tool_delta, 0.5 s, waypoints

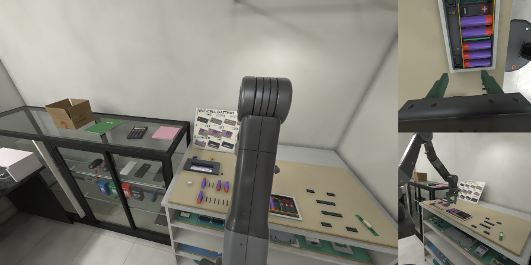R 252 627 536, 0 100 -1, -21 -1 -98, 69. Base. Camera 1552, 0 50 87, 100 0 0

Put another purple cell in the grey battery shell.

R392468507500499500508 B500500500
